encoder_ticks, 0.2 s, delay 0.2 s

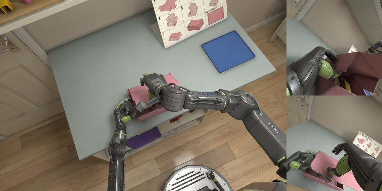R joints 72 4 -56 91 27 -97 67, 559 63 1081, 15 16 -98, 99 -5 14, 57, tips 16 13 124, 24 84 126, 7 84 126, -10 40 66, -21 39 60. L joints 21 33 -33 83 -13 14 134, 590 139 940, 34 -94 -1, -93 -34 -15, 39, tips 19 -19 125, 24 -73 125, 7 -73 125, -10 -40 66, -21 -39 60. Torso joints 440. Base. Camera 227 152 1867, 38 -8 -92, -40 -91 -9
2864,2088,1408,3082,2353,943,2806,57,16,13,124,24,84,126,7,84,126,-10,40,66,-21,39,60,2287,2427,1675,2988,1903,2207,3577,39,19,-19,125,24,-73,125,7,-73,125,-10,-40,66,-21,-39,60,440,0,0,2048

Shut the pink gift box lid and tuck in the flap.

2802,2117,1347,3165,2253,973,2858,63,14,6,124,24,84,126,6,85,126,-10,40,66,-21,39,60,2286,2420,1678,2975,1900,2214,3570,21,16,-29,123,23,-69,125,6,-69,124,-10,-40,63,-21,-39,57,440,0,0,2048
